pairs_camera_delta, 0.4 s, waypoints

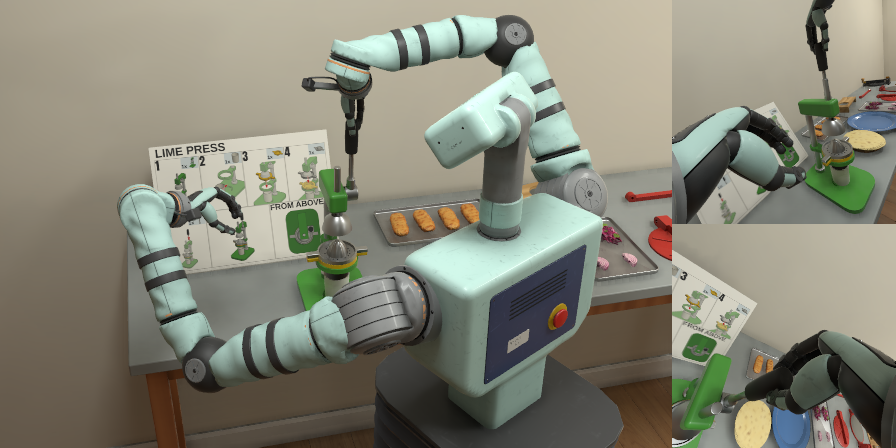R 32 -192 1554, -1 83 55, 22 -54 81, 18, tips 8 23 104, 18 53 105, 4 52 105. L -194 -5 1483, 62 56 55, -19 79 -59, 27, tips 12 -19 104, 18 -59 105, 4 -59 105. Base. Camera 1103, 0 -84 -54

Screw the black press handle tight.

R: position x=-1 y=-1 z=+2 rotation rx=+0.0 ry=+2.2 rz=+1.3 grip=-15 thumb thumb_x=+13 thumb_y=+23 thumb_z=-8 index index_x=-1 index_y=-11 index_z=-4 middle middle_x=+0 middle_y=-4 middle_z=-2 | L: position x=+0 y=+0 z=+1 rotation rx=-0.1 ry=+0.0 rz=+0.0 grip=+1 thumb thumb_x=+0 thumb_y=+0 thumb_z=+0 index index_x=+0 index_y=+0 index_z=+0 middle middle_x=+0 middle_y=+0 middle_z=+0 | base forward=+0 left=+0 turn_left=+0.0
